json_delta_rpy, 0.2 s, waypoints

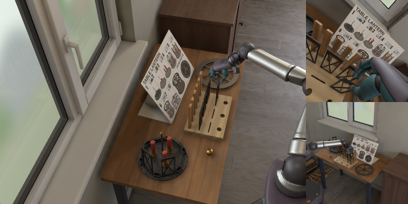R 447 -500 193, 0 1 -100, 100 -1 0, 20, tips 15 29 124, 24 64 126, 6 64 125, -10 40 66, -22 39 59. Base. Camera 315 852 1631, 22 -60 -77, -96 -28 -5

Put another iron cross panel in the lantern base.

{"arm": {"position": {"x": -0.5, "y": -0.4, "z": -2.4}, "rotation": {"roll": -0.2, "pitch": -0.1, "yaw": 0.0}, "grip": 0.18, "thumb": {"thumb_x": 0.1, "thumb_y": 3.0, "thumb_z": 0.0}, "index": {"index_x": 0.0, "index_y": -3.0, "index_z": 0.0}, "middle": {"middle_x": 0.0, "middle_y": -2.5, "middle_z": 0.0}, "ring": {"ring_x": 0.0, "ring_y": 0.0, "ring_z": -0.3}, "little": {"little_x": 0.1, "little_y": 0.0, "little_z": 0.1}}, "base": {"forward": -0.1, "left": 0.1, "turn_left": 0.0}}
